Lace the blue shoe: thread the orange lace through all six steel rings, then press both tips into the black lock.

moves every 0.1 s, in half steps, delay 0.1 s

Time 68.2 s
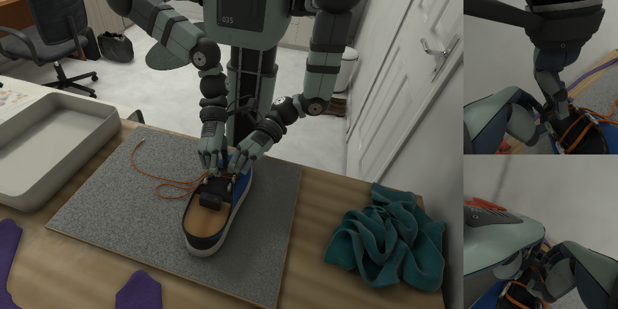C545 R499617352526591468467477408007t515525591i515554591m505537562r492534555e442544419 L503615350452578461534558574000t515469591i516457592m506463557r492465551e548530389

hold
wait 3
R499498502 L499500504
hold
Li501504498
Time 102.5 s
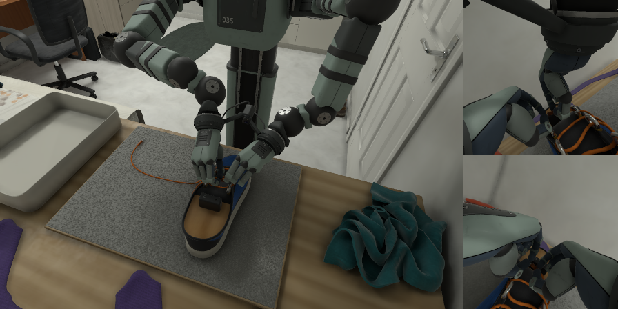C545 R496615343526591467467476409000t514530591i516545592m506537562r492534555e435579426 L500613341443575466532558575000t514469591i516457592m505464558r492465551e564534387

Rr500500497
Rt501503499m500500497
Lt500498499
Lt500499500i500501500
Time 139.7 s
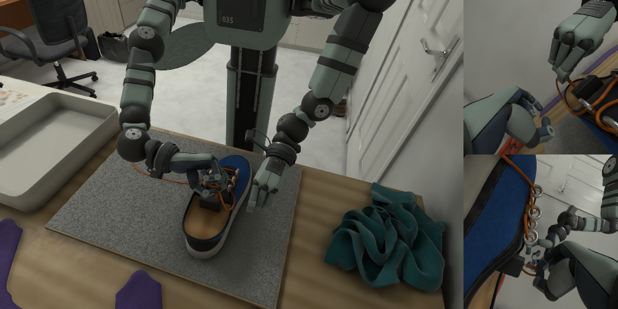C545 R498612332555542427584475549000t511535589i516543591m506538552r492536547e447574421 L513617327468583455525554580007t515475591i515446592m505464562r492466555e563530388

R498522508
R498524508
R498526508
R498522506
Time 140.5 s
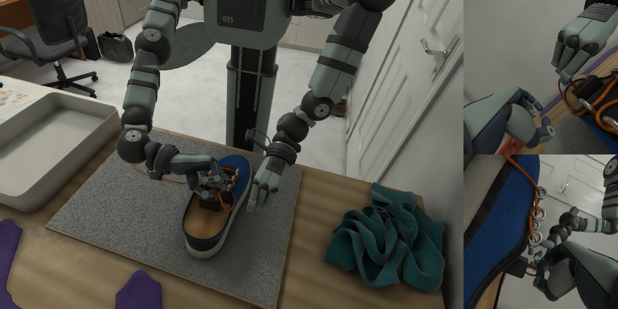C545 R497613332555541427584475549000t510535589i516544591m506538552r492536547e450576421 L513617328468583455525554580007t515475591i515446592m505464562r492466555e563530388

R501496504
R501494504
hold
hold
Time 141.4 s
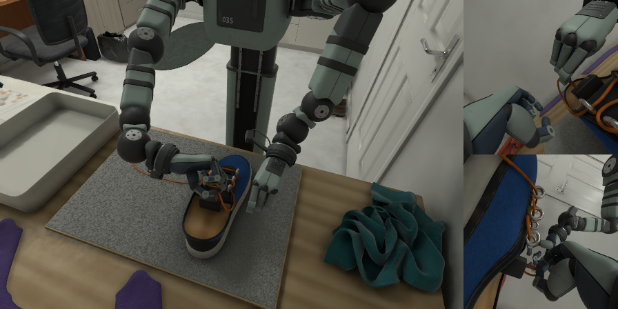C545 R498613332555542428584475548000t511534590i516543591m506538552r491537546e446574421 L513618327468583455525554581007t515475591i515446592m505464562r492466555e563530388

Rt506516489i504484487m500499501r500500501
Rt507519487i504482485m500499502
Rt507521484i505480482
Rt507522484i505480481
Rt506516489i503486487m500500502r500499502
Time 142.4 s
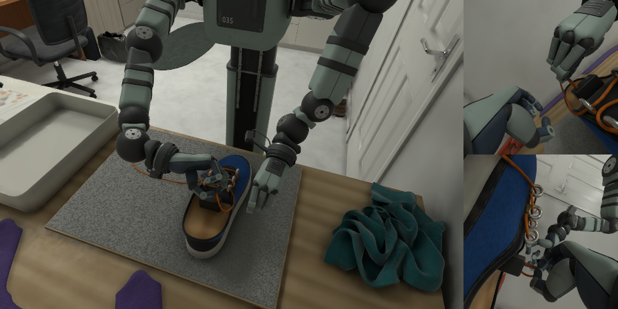C545 R497612332554542427584475548000t514531590i516546590m505537558r492534552e446574421 L513618327468583455525554581007t515475591i515446592m505464562r492466555e563530388

R500500506t500499500i500501500
hold
hold
Ri500499500
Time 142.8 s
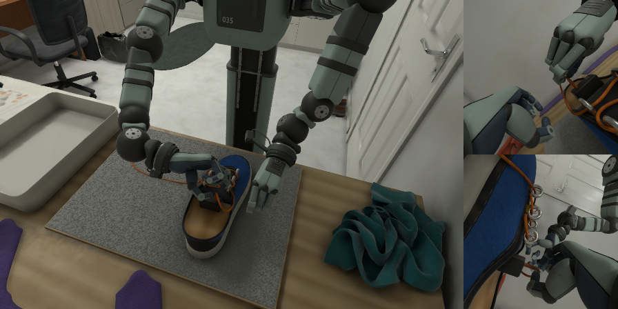C545 R497612332554542428584475548008t515525590i515555592m505536562r492534556e446574421 L513618327468583455525554581007t515475591i515446592m505464562r492466555e563530388

hold
R497494510
R486482523
R470468542
R458454559506502502500e406428521
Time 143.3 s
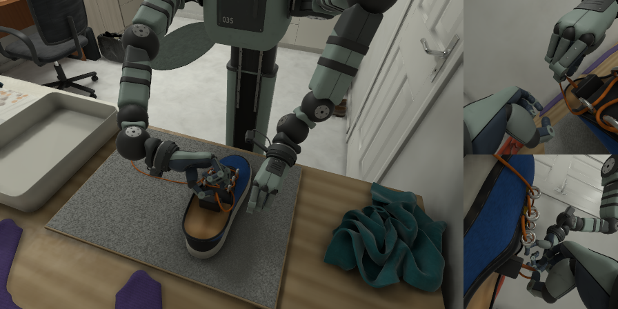C545 R497611334554542428584475548007t515525590i515554591m505536562r492534556e441571422 L513618327468583455525554581007t515475591i515446592m505464562r492466555e563530388

R451450570516504502500
R446472571530508504500
R447502569541510509500
R448518565547510510500
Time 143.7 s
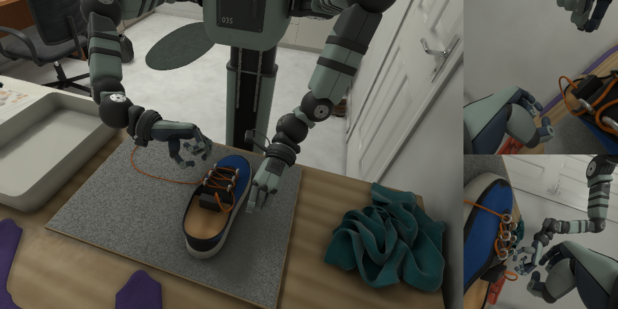C545 R487603345551549430586472544007t515526590i515554591m505536562r492534556e421554428 L513618327468583455525554580007t515475591i515446592m505464562r492466555e563530388

R447520563549510509500
R445520562551512509500
R445520560549512511500
R445520560549512511500
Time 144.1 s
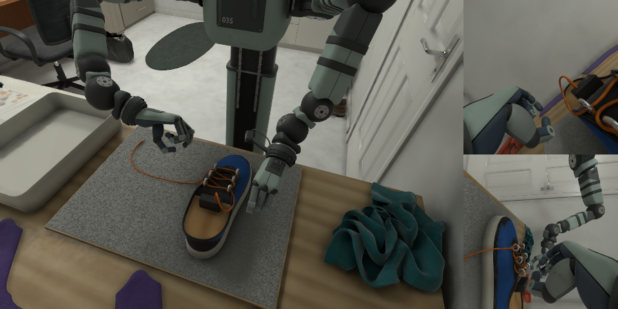C545 R473608360540577451592467522007t515526590i515554591m505536562r492534556e412544435 L513618327468583455525554581007t515475591i515446592m505464562r492466555e563530388

R445520560549512511500
R445522560549512511500
R447522561549510511500
R445522560549512511500
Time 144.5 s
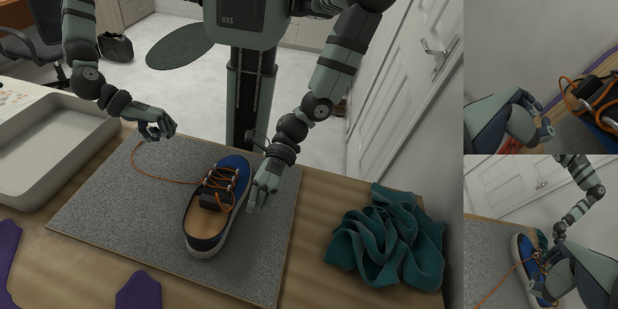C545 R462613372531592475595469505007t515526590i515554591m505536562r492534556e408538440 L513618327468583455525554580007t515475591i515446592m505464562r492466555e563530388

R446524558549512511500
R446524558549512511500
R444524558549512511500
R443526560549512511500
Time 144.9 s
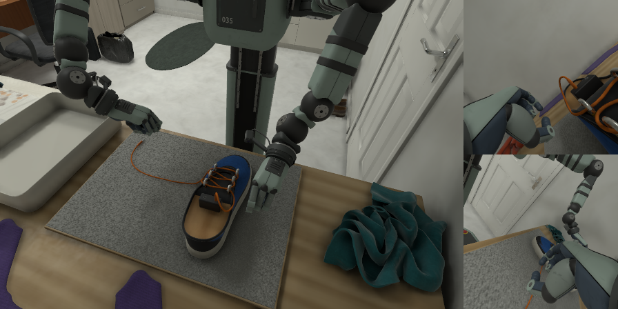C545 R448619387522597512597480484007t515526590i515554591m505536562r492534556e407536442 L513618327468583455525554580007t515475591i515446592m505464562r492466555e563530388

R446530558547512510500
R456552549539510508500
R468572535529506508500
R485572519515502504500
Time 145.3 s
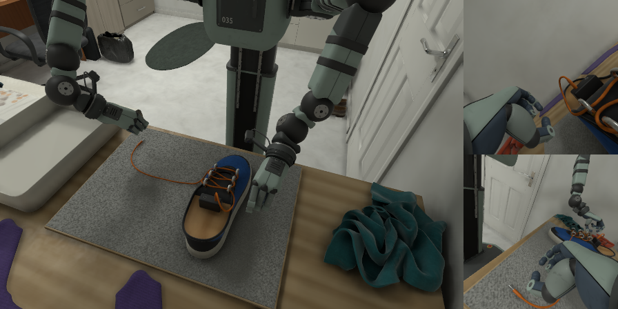C545 R436627400517589542596495472007t515526590i515554591m505536562r492534556e407539441 L513618327468583455525554580007t515475591i515446592m505464562r492466555e563530388

R496556507
R501534502
R501514502
R501504502
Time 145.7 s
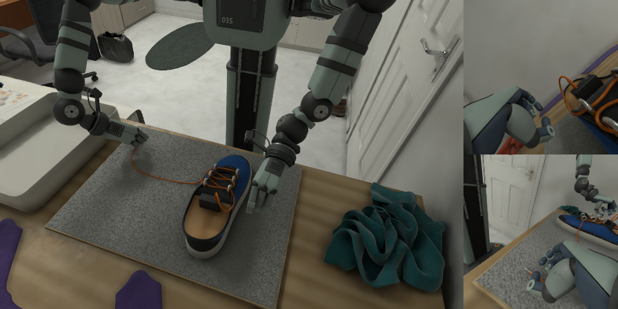C545 R434638402516586549596499470007t515526590i515554591m505536562r492534556e409549438 L513618327468583455525554581007t515475591i515446592m505464562r492466555e563530388

hold
hold
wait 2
R502498501
R502498499
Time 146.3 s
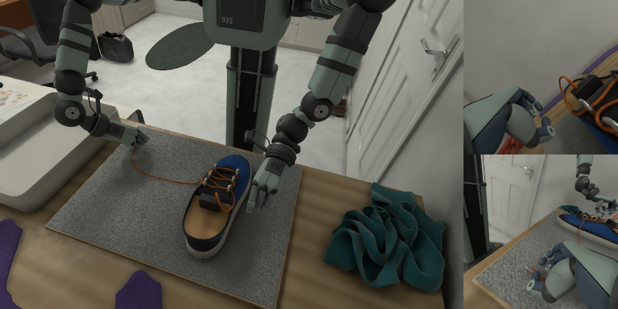C545 R434640402516586548596499471007t515526590i515554591m505536562r492534556e409549437 L513618327468583455525554581007t515475591i515446592m505464562r492466555e563530388

hold
hold
hold
R502506501502508501500
R500512500501514502500
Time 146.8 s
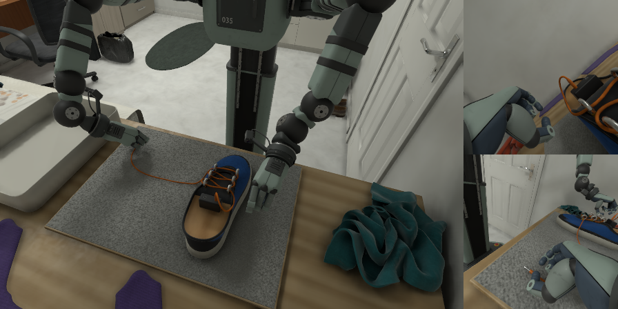C545 R434640402516586548596499470007t515526590i515554591m505536562r492534556e409549437 L513618327468583455525554581007t515475591i515446592m505464562r492466555e563530388

R498514499499518502500
R500514500500520500500
R500512500500516500500
R500508500499512502500
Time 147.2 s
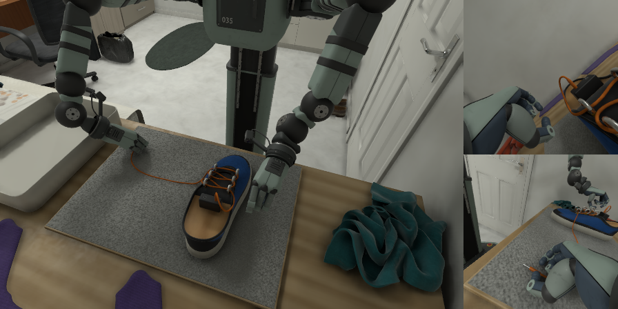C545 R434643401521586547591500459007t515526590i515554591m505536562r492534556e407552440 L513618327468583455525554581007t515475591i515446592m505464562r492466555e563530388

R502504501
R501502502500502500500
hold
hold
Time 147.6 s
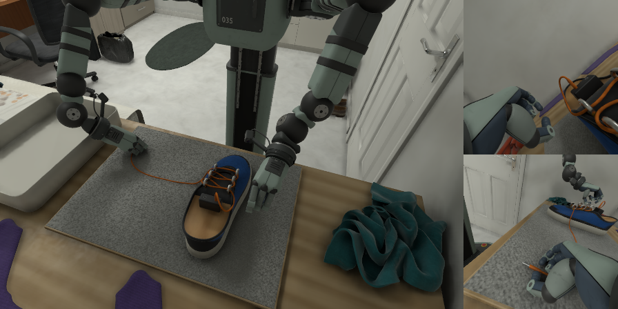C545 R434644401523586545589500454007t515526590i515553591m505536562r492534556e406553441 L513618327468583455525554580007t515475591i515446592m505464562r492466555e563530388

Rt500502500i500497500
Rt500504500i501496500
hold
Ri501495500
Rt499502500i500496500
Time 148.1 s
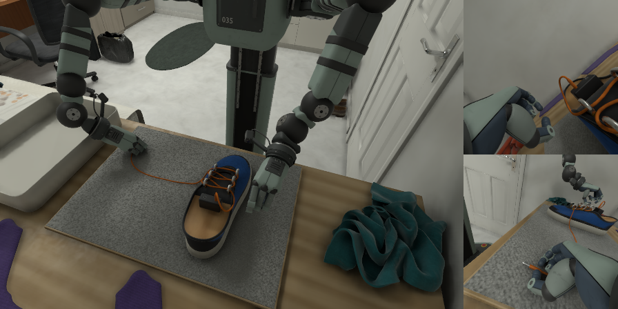C545 R434644401523586545589500454002t515528590i516550591m505536562r492534556e406553441 L513618327468583455525554581007t515475591i515446592m505464562r492466555e563530388

Rt499502500i500496500
Rt499503500i500496500
Rt499503500i500496500
Rt500504500
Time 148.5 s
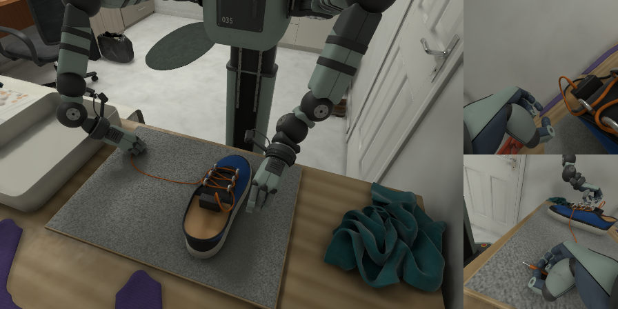C545 R434644401523586545589500454000t515530590i516545592m505536562r492534556e406553441 L513618327468583455525554580007t515475591i515446592m505464562r492466555e563530388

Rt500500499i500499500
Rt500502498i500498498m500500499r500500498
Rm500500497
Rt500503499i500497499r500500497
